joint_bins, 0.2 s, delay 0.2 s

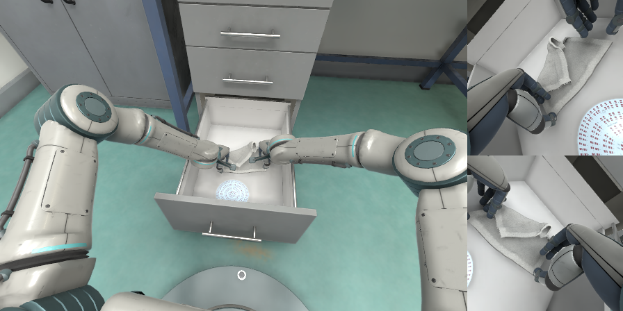R joints 103 10 40 80 -107 -30 86, 627 -5 124, 0 -1 -100, 95 31 0, 27, tips 15 26 121, 21 68 123, 4 68 123, -12 69 120, -28 70 108. L joints 107 24 28 92 35 27 -82, 601 148 90, -1 -1 -100, -99 11 1, 27, tips 15 -27 122, 21 -68 123, 4 -69 123, -13 -69 120, -28 -71 108. Torso joints 136. Camera 123 14 786, 61 12 -79, 19 -98 0

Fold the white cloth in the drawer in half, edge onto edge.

121 126 127 121 124 131 129 75 128 128 128 128 128 128 128 128 128 128 128 128 128 128 128 128 128 128 128 128 128 128 78 128 129 127 128 128 127 128 128 128 128 128 128 128 128 128 128
